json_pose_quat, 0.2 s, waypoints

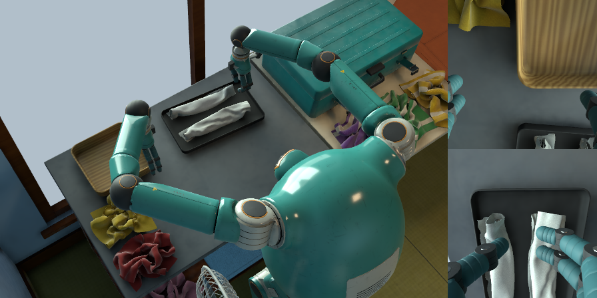R 614 -116 892, -3 0 -100, -100 1 3, 28, tips 0 -23 145, 12 22 146, -12 22 146. L 520 310 902, -1 0 -100, 100 -1 -1, 125, tips 0 72 146, 12 -70 147, -12 -70 147. Base. Camera -393 620 2466, 43 -29 -85, -53 -85 2
{"right": {"position": [0.614, -0.116, 0.892], "rotation": [0.011, 0.702, -0.712, -0.011], "gripper": 0.028, "thumb": [0.000, -0.023, 0.145], "index": [0.012, 0.022, 0.146], "middle": [-0.012, 0.022, 0.146]}, "left": {"position": [0.520, 0.310, 0.902], "rotation": [0.005, -0.712, -0.702, 0.002], "gripper": 0.125, "thumb": [0.000, 0.072, 0.146], "index": [0.012, -0.070, 0.147], "middle": [-0.012, -0.070, 0.147]}, "base": [0.000, 0.000, 0.000]}

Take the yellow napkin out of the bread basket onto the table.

{"right": {"position": [0.615, -0.117, 0.893], "rotation": [0.011, 0.702, -0.712, -0.010], "index": [0.012, 0.023, 0.146]}, "left": {"position": [0.490, 0.342, 0.900], "gripper": 0.124}}
